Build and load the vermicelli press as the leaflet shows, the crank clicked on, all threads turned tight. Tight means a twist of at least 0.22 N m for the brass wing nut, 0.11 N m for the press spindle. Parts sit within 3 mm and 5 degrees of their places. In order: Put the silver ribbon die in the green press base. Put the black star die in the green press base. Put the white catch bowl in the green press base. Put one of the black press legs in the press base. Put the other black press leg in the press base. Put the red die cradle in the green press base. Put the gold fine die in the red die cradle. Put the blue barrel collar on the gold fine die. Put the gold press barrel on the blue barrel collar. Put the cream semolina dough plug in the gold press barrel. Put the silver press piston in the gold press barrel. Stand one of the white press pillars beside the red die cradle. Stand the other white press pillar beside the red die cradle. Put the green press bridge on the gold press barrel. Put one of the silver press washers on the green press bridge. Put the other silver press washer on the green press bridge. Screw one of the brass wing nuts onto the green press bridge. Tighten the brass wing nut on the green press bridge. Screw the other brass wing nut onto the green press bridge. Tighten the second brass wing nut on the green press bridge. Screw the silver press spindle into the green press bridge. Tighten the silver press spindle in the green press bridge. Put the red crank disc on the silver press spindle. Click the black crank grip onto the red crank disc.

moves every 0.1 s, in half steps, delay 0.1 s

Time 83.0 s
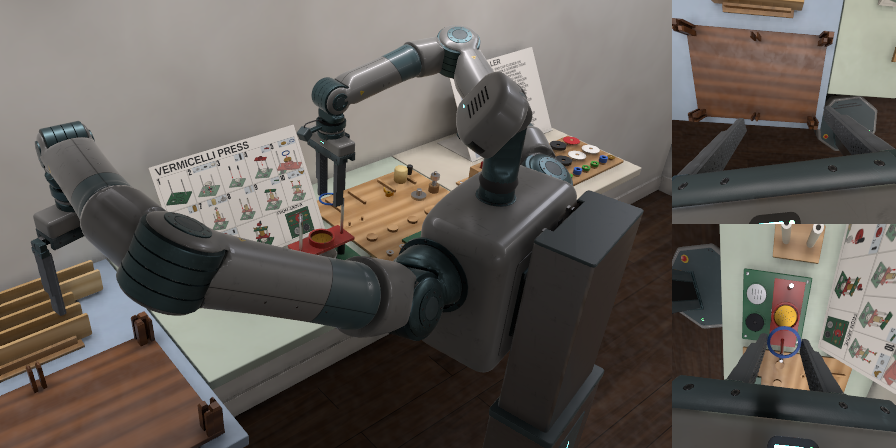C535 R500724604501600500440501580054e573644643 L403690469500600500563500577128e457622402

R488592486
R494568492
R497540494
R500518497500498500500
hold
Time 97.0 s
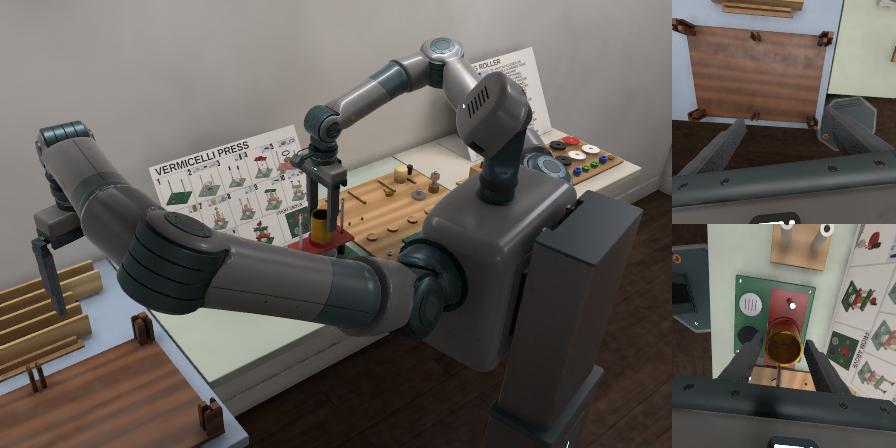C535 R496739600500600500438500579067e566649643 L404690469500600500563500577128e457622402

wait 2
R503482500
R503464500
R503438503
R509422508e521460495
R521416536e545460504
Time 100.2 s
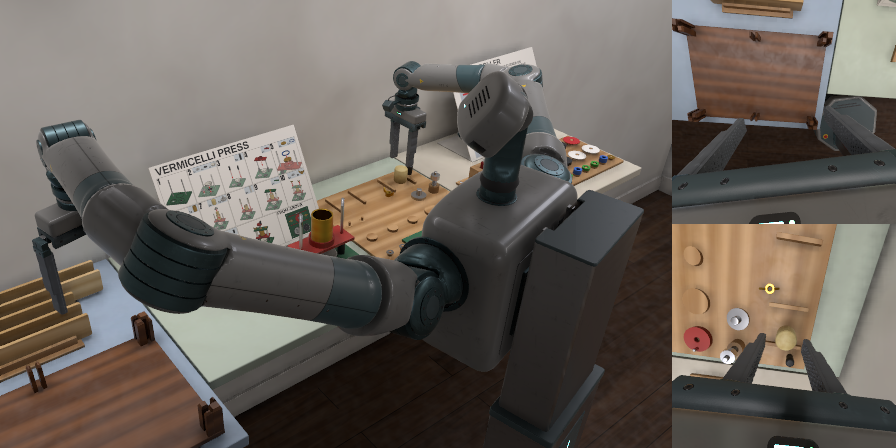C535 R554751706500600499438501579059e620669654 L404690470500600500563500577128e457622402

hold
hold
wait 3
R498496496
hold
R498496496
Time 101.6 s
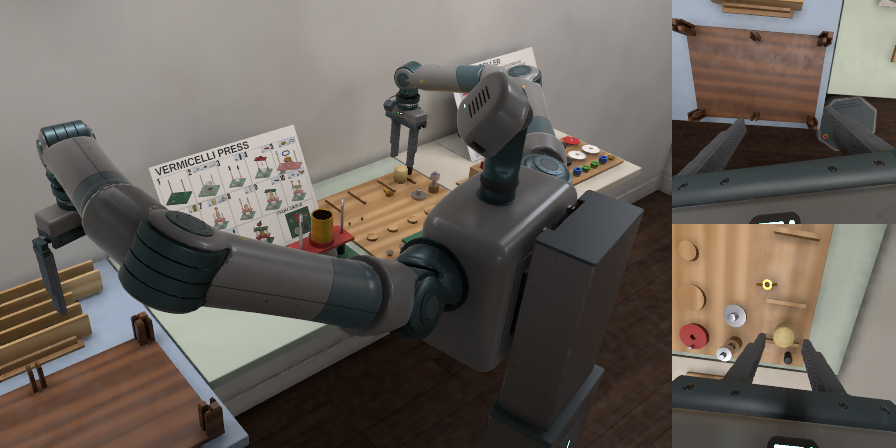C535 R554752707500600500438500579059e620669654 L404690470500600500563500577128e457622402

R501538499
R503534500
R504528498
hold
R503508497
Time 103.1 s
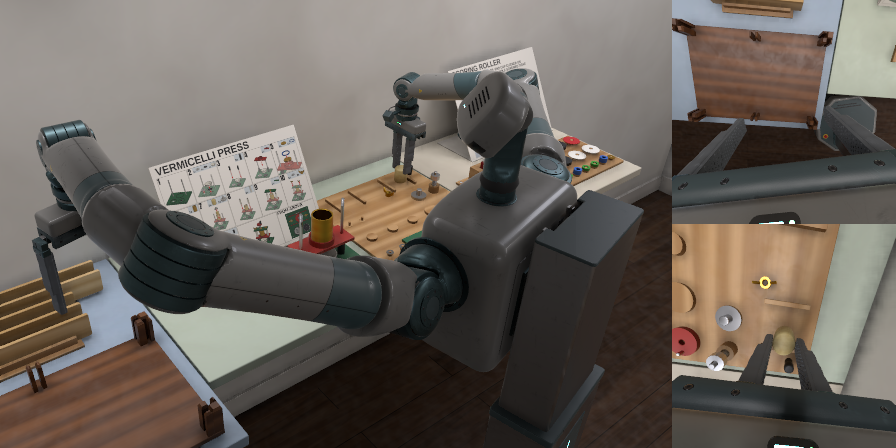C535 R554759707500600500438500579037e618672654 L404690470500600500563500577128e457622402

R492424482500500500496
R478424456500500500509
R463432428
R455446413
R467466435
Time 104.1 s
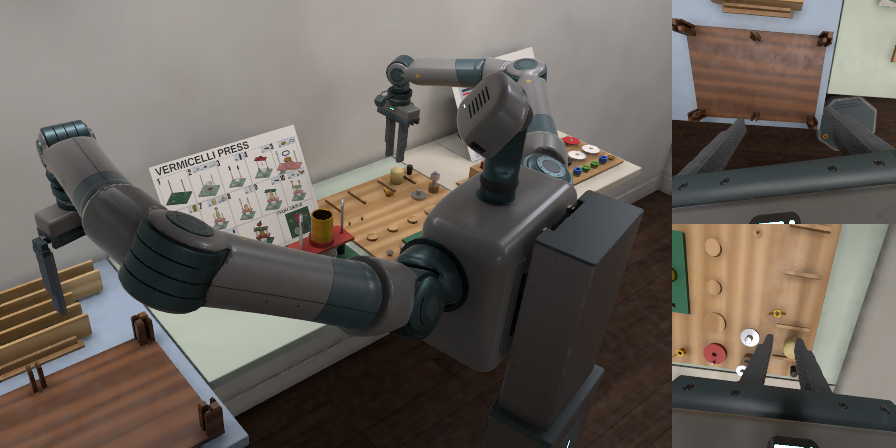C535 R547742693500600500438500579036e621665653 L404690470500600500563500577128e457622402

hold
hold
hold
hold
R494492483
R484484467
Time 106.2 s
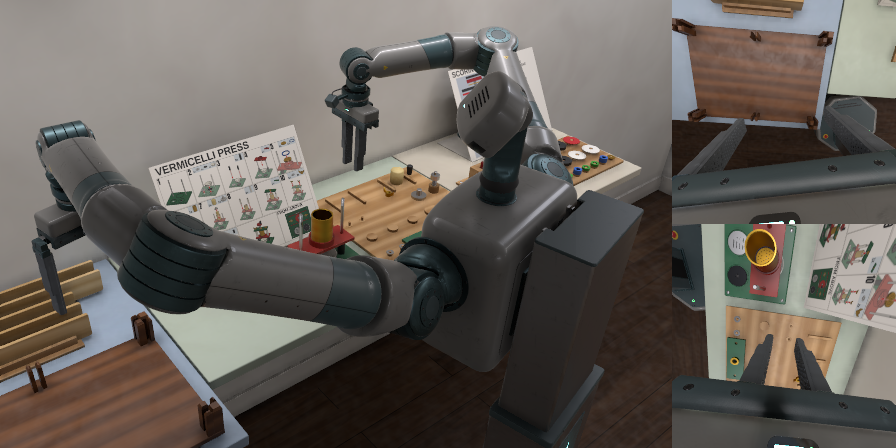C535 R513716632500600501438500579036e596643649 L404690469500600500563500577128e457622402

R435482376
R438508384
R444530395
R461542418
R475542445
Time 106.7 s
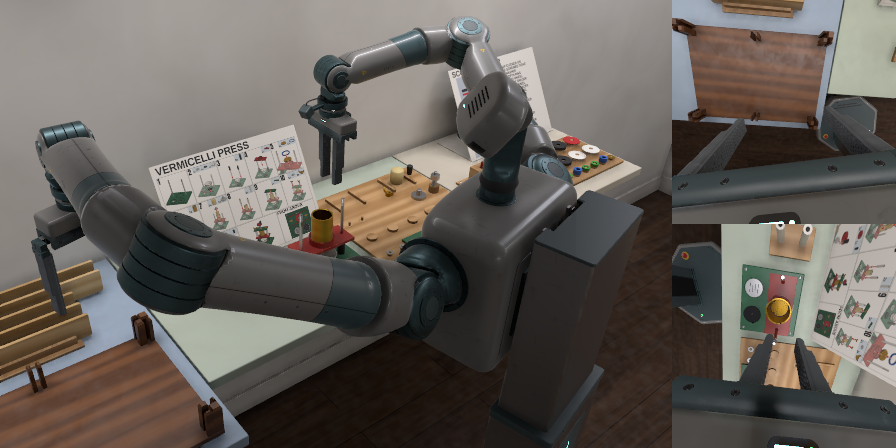C535 R499714608500600501438500579036e577637642 L404690469500600500563500577128e457622402

R487528469
hold
hold
hold
hold
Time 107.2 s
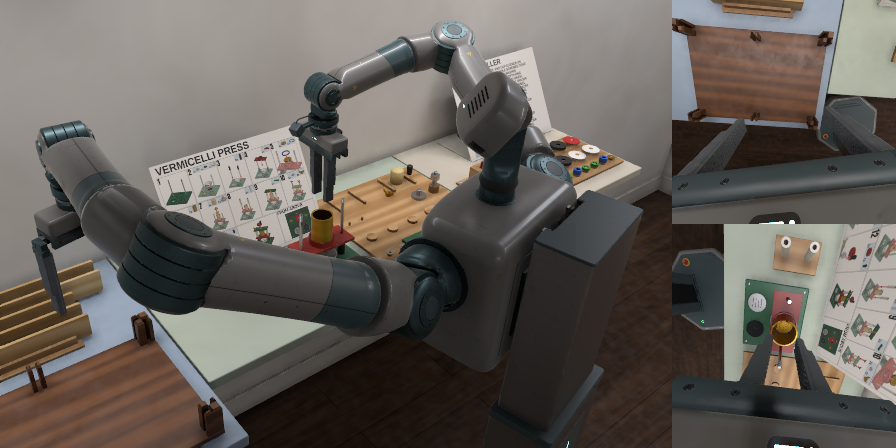C535 R495720600500600500438500579036e570639640 L404690469500600500563500577128e457622402

hold
R504498501
R506498503
R507498504
hold
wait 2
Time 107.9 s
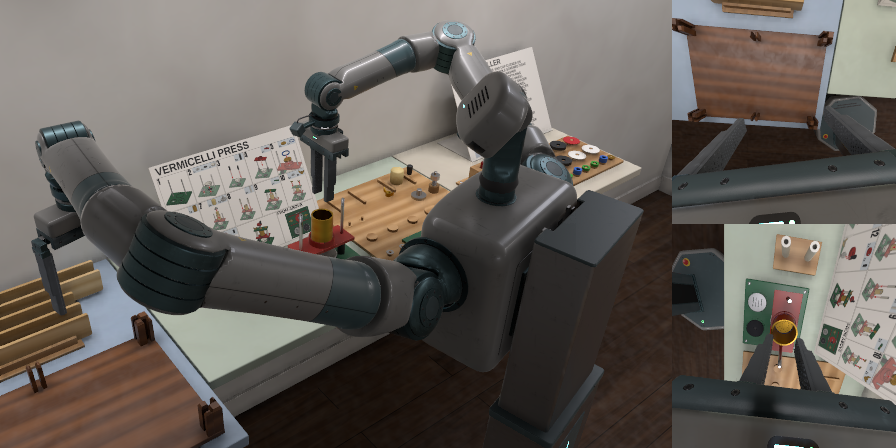C535 R496720601500600500438500579036e570639640 L404690469500600500563500577128e457622402

R510500512500506500524e507498501
R518500527500512500500e520498508
R531502552500522500500e542502516
R542502573500530500500
R551504593500538500500
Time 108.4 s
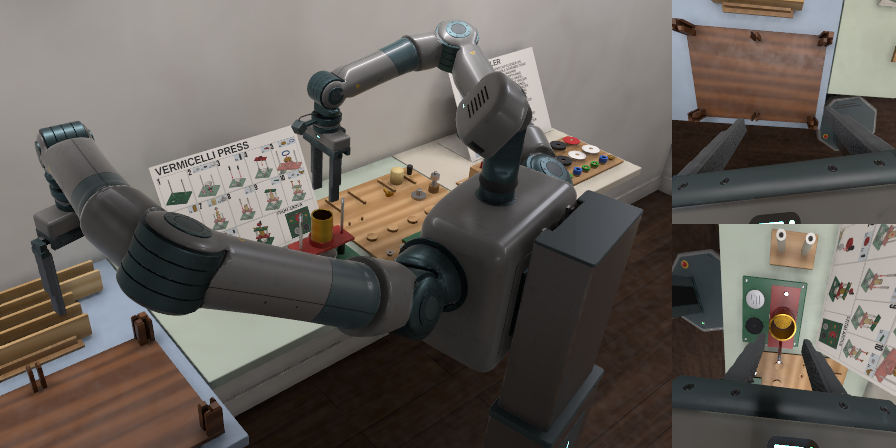C535 R498720604500600500443500582060e574638641 L403690469500600500563500577128e457622402

R557506604500544500500
R560510609500546500500
R562518610500546500500e579522523
R562528610500546500500
R562534610500548500500
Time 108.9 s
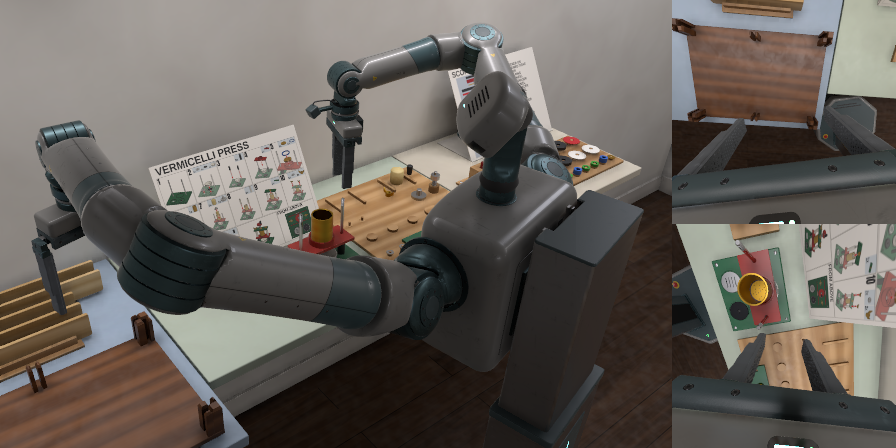C535 R509722625500600499469501595060e590642647 L404690469500600500563500577128e457622402

R562538610501548499500
R562540610503548500500
R562540610503546500500e557532512
R562542610503546500500e554530509
R562540610500546500500e547528508
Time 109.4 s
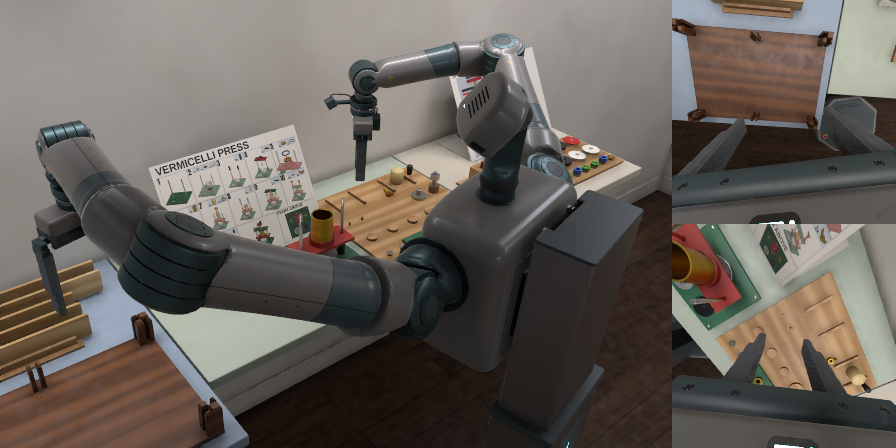C535 R521730648500600499503501600060e605649651 L404690470500600500563500577128e457622402

R562540610500548500500
R562540610500548500500
R562542610503548500500
R562542610503546500500
R560540609503546500500
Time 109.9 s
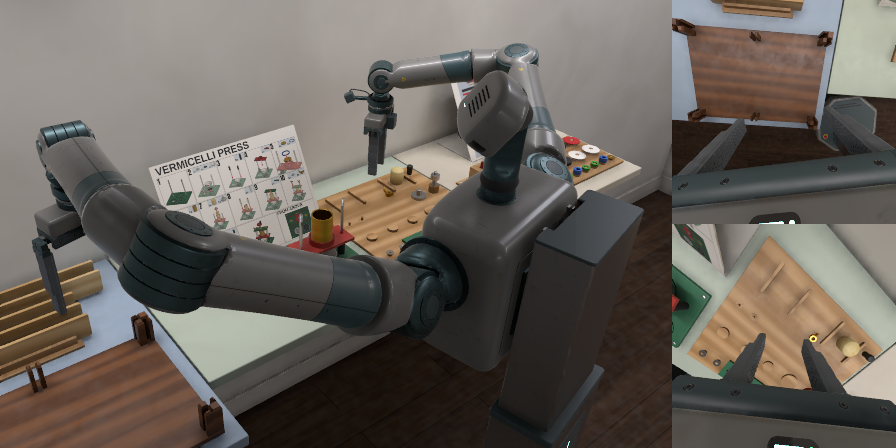C535 R533739670500600499536501593060e615656652 L404690470500600500563500577128e457622402

R560540609501546499500e509522502
R560540609501546499500
R557538604503544500500
R551534595503542500500
R543528577503534500500
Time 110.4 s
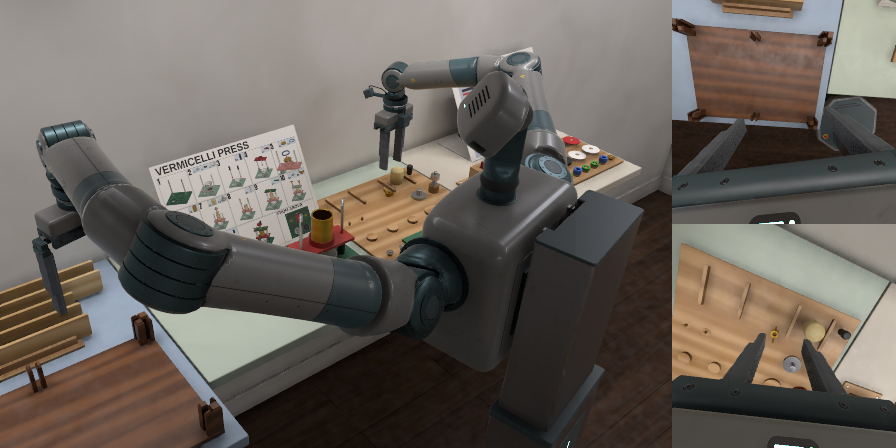C535 R545747693500600499564501577060e618661653 L404690470500600500563500577128e457622402

R532520557503524500500
R518510533503514500500
hold
hold
hold
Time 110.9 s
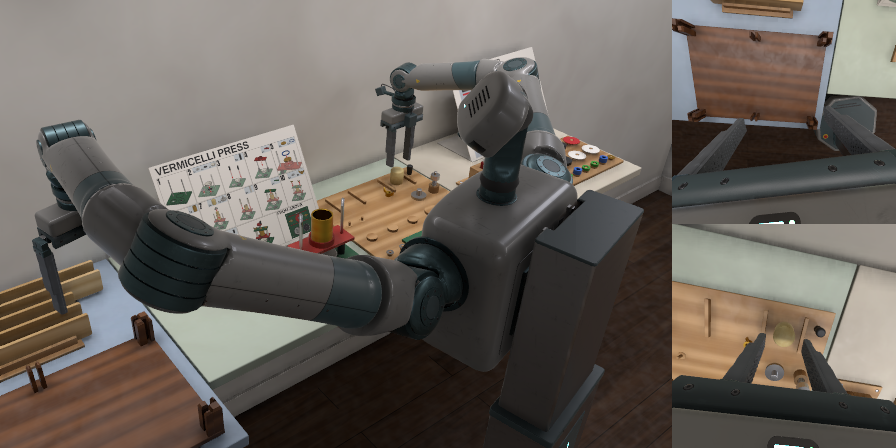C535 R551752705500600500576500565060e617665654 L404690470500600500563500577128e457622402

R501498499500500500500
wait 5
R501496496
hold
hold
hold
R501510499
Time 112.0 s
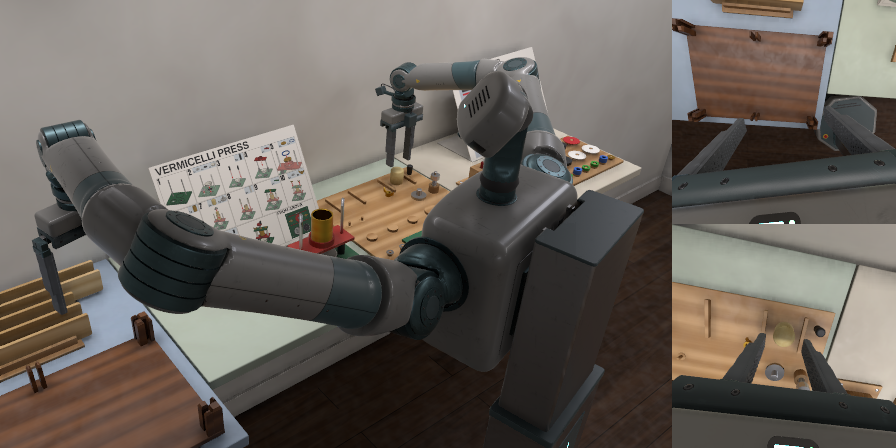C535 R551751704500600500576500564060e617665654 L404690470500600500563500577128e457622402

R501522499
R501536499
R500542500
R501540499
R501530499
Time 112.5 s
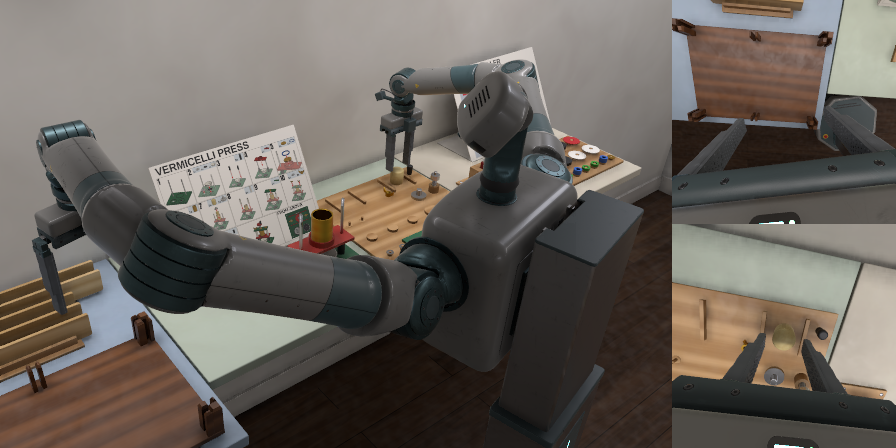C535 R551756704500600500576500564060e616667654 L404690470500600500563500577128e457622402

R501518499
hold
hold
R500498497500500500476
hold
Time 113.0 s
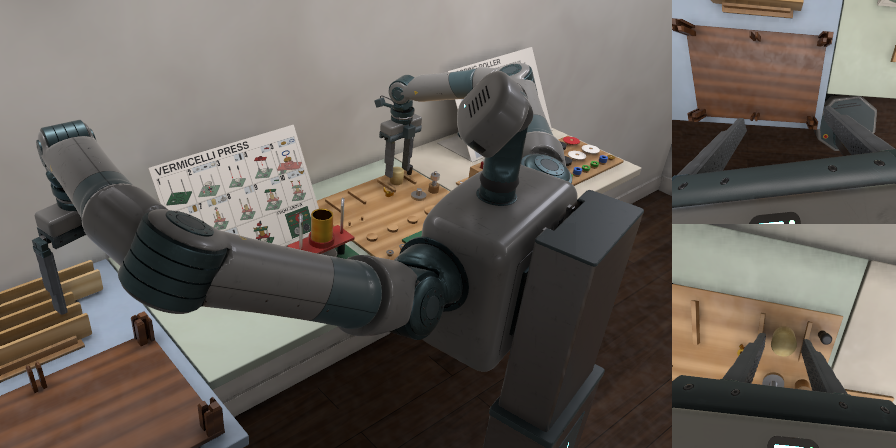C535 R551761705500600500576500564060e615669654 L404690470500600500563500577128e457622402

hold
hold
hold
hold
R501480499
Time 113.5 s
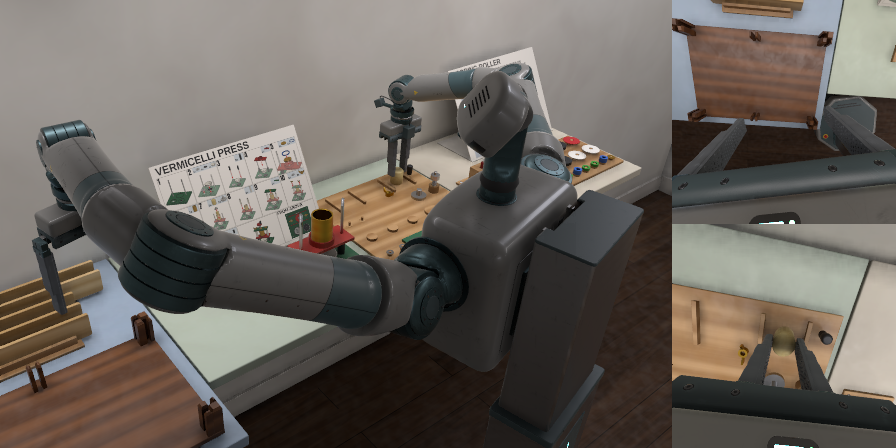C535 R551761704500600500576500564037e615669654 L404690470500600500563500577128e457622402

R501462499
R498438493e504470496
R494426483501496501500
R481426458500484500500
R467434432500470500500
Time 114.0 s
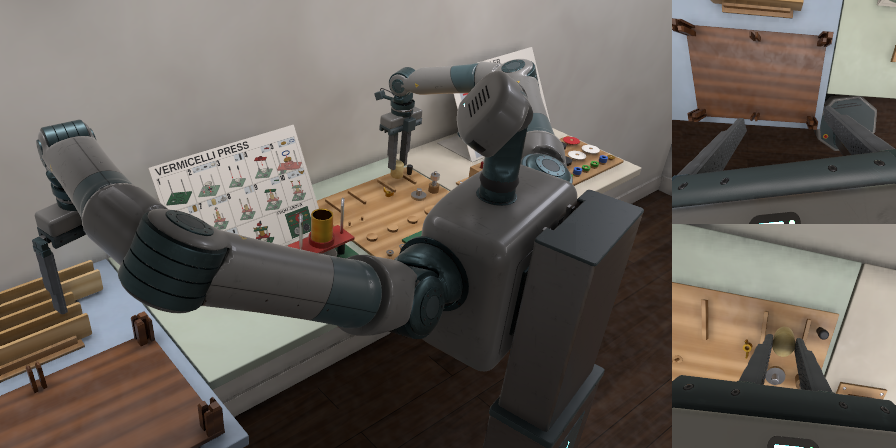C535 R550753704500600500576500565036e617665654 L404690470500600500563500577128e457622402

R455442407500460500500
R446446393500454500500
R443448388500452500500e486466495
R441448384499452499500
R441448384497452500500
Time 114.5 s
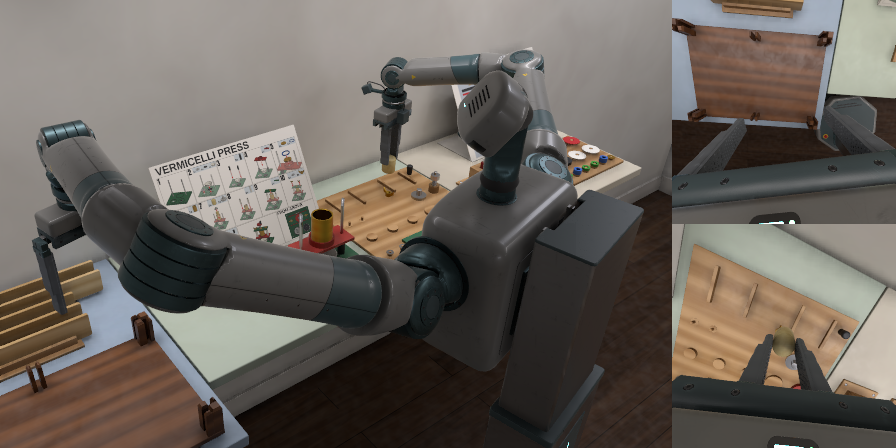C535 R541741686500600501557499582036e619659653 L404690470500600500563500577128e457622402

R442450382497452500500
R442450382497452500500
R441450384500452500500e454466494
R442448385500452500500e446460491
R442448385500452500500e441460490
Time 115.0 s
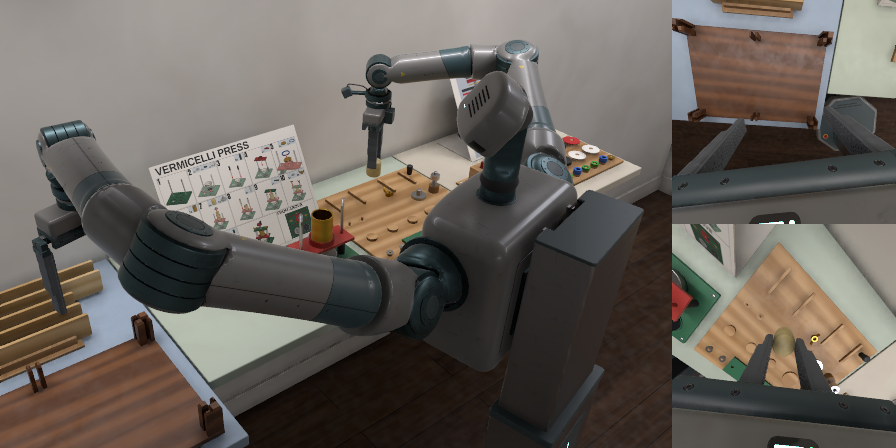C535 R528731663500600501526499597036e613652652 L404690470500600500563500577128e457622402

R444450384497450500500e437464489
R444450384497450500500e433462485
R442450385497452500500
R442450385497452500500
R441452384499452501500
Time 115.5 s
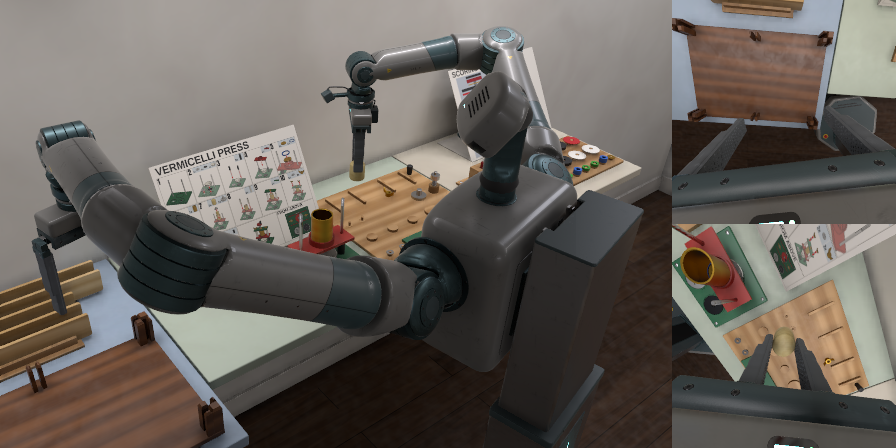C535 R516721639500600500491500600036e600643649 L404690469500600500563500577128e457622402

R442456385500452500500
R444468384500452500500e412470471
R444484386500452500500e408476470
R447510392499454501500e410490472
R453532403497460500500
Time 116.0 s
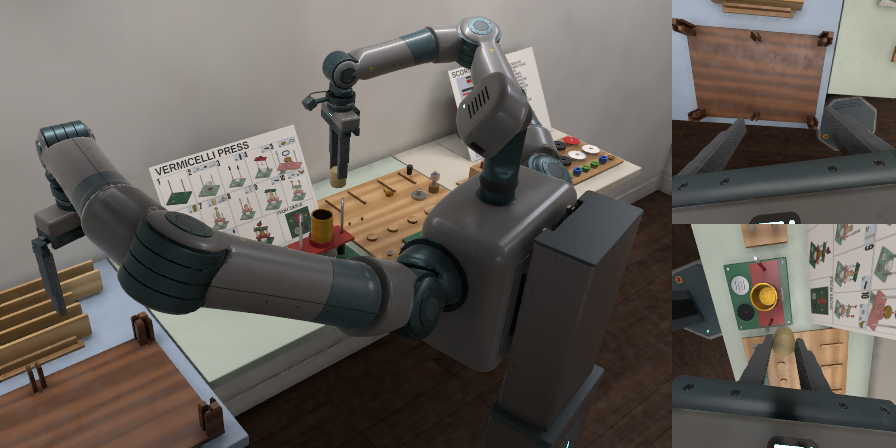C535 R504713616500600501458499591036e584637644 L404690469500600500563500577128e457622402

R464542424497468500500
R475538447499478501500
R487524469499486501500
hold
hold
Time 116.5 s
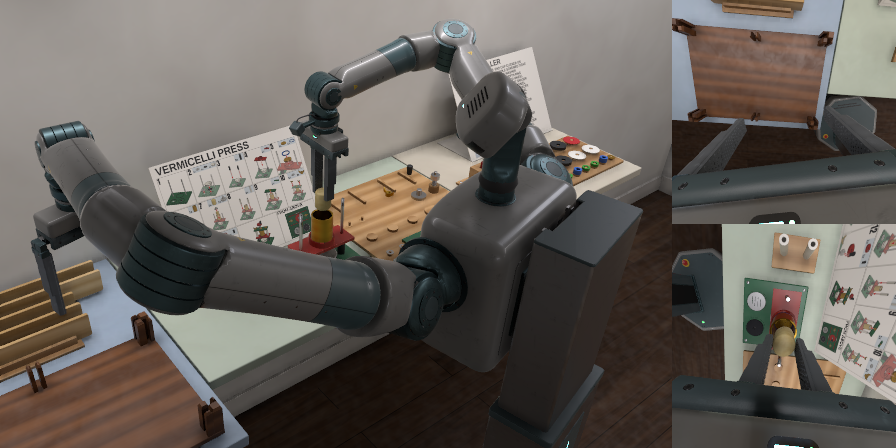C535 R496720601500600500440500580036e570638640 L403690469500600500563500577128e457622402

R501498499
hold
hold
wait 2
R506498503
hold
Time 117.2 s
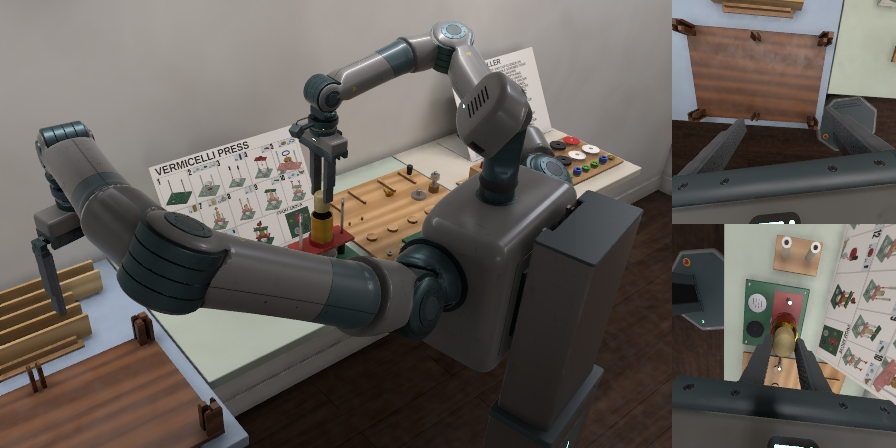C535 R495721600500600500438500578036e569639640 L404690469500600500563500577128e457622402

hold
hold
hold
R501508501
R501516501
R503522500
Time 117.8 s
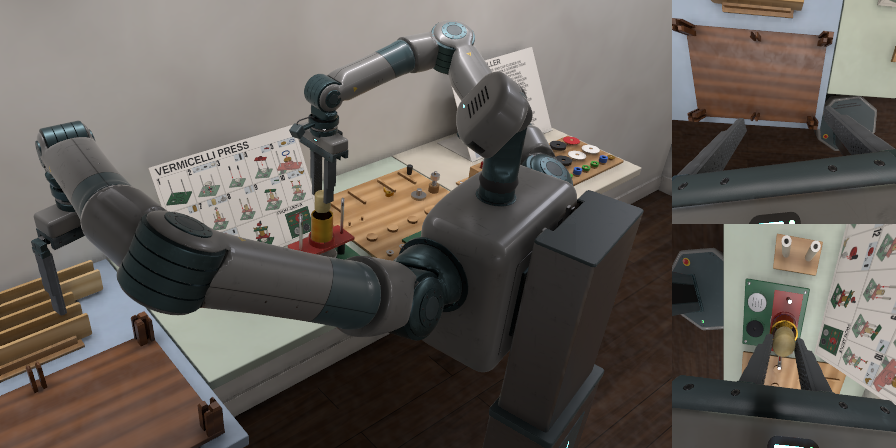C535 R496721601500600500438500579036e570639640 L404690469500600500563500577128e457622402

R503522500
R503524500
R503526500
R503530500
R503534500
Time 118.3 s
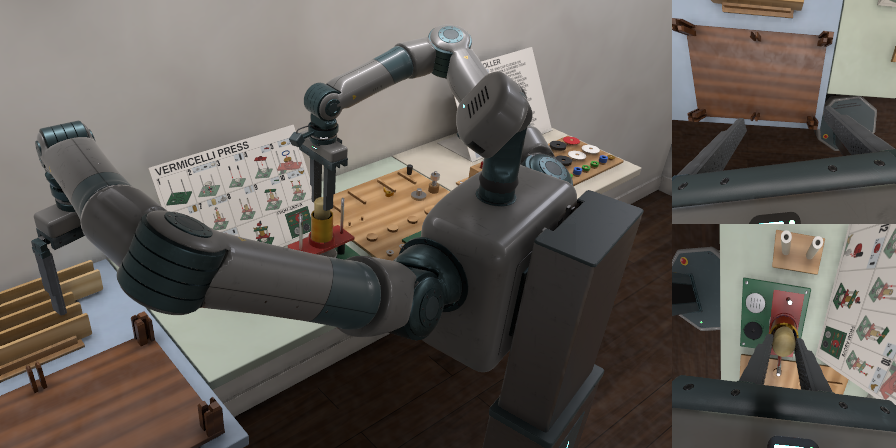C535 R495727601500600500438500579036e569642641 L404690469500600500563500577128e457622402

R503534500
R503530500
hold
hold
hold
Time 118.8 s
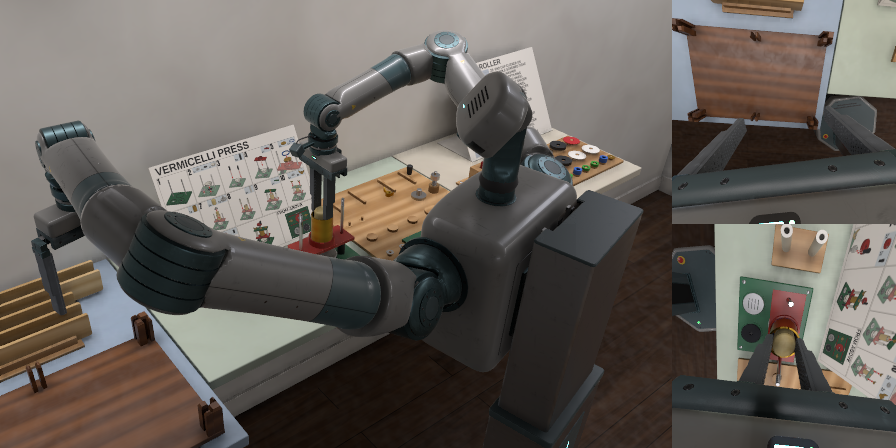C535 R495733600500600500438500578036e567645642 L404690469500600500563500577128e457622402

hold
R503500500500500500516
hold
hold
hold
hold
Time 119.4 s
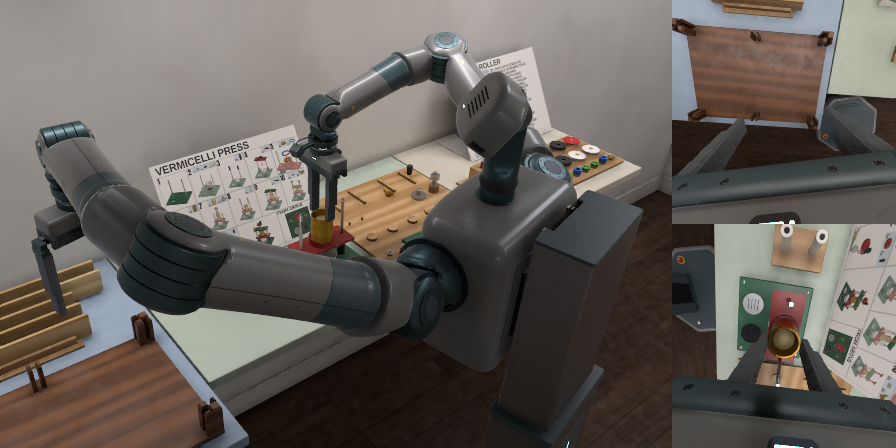C535 R495733600500600500438500578052e567646642 L404690469500600500563500577128e457622402

hold
R504482501e501486496
R506464505
R521442522
R540434545
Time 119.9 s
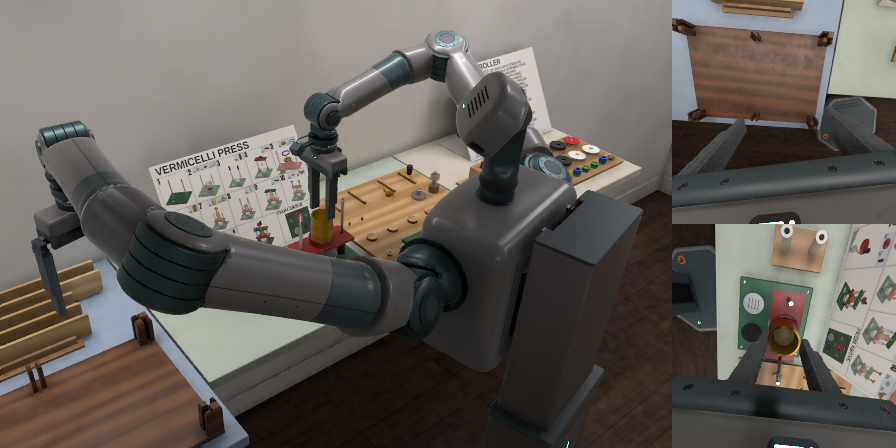C535 R496731601500600500438500578052e568644641 L404690469500600500563500577128e457622402

R564444572
R581464593500500500482
R591492602e615516534
R594512605e615526532
R592530603e610534528
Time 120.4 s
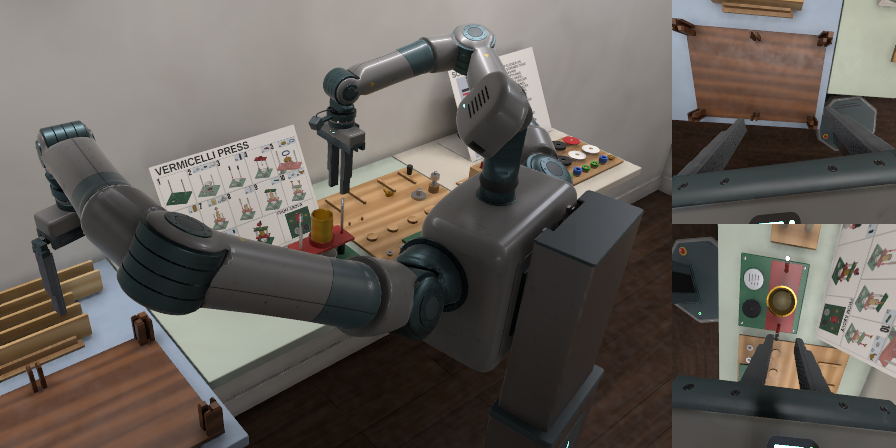C535 R507722615500600500438500578034e586642647 L404690469500600500563500577128e457622402

R588542602
R588550602
R590554601
R590554601
R588554599e592548506
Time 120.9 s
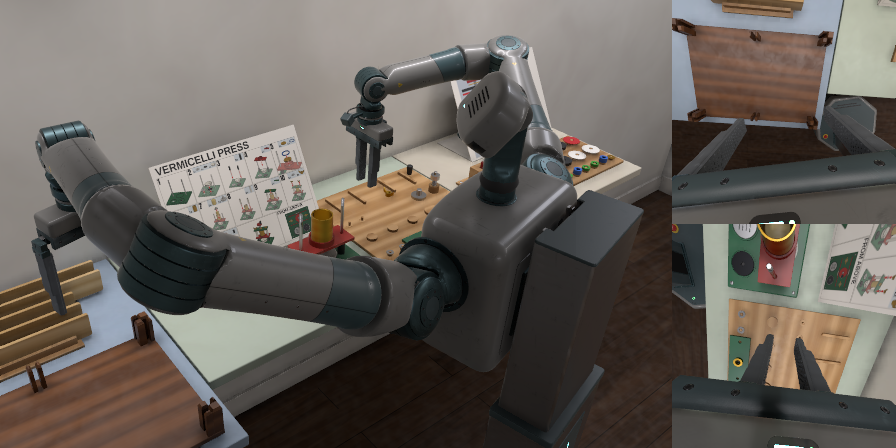C535 R525730636500600499438501578034e609651652 L404690469500600500563500577128e457622402

R587554601e586542500
R587554601e582538496
R587554601
R588554599
R588552599
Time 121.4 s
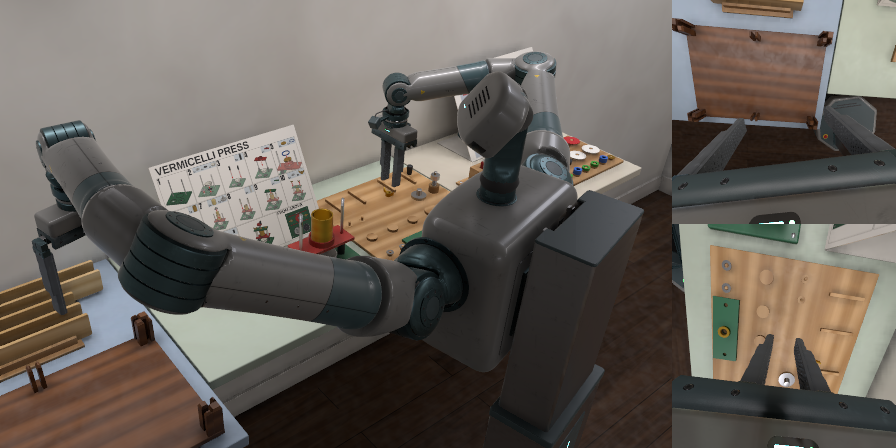C535 R543742657500600499438501578034e627661652 L404690469500600500563500577128e457622402

R588552599501502501500
R584550595
R578548587e538522491
R563538571
R548526552
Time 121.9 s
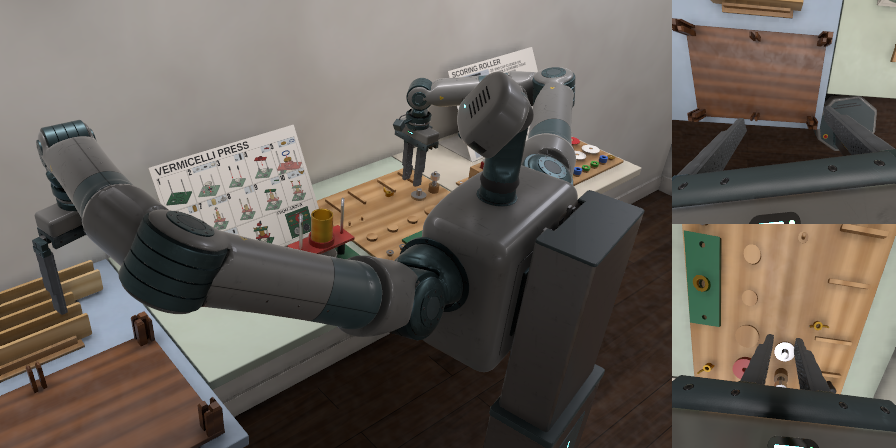C535 R560753677499600499438500579034e640669650 L404690470500600500563500577128e457622403

R528514531
hold
hold
hold
hold
